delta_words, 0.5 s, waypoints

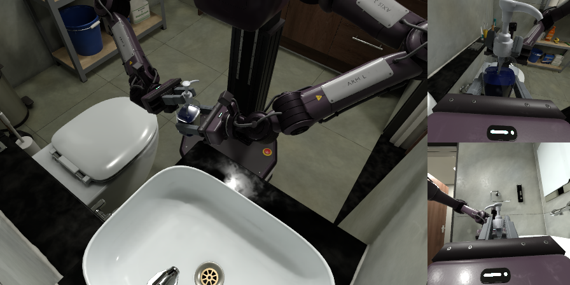R -55 512 515, 64 -55 -54, -66 -3 -75, 25. L -53 590 513, -83 34 43, 46 0 89, 60. Camera 729, 2 81 59, 100 -2 0

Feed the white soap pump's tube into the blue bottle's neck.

R down 4 close 25 L right 0 close 10
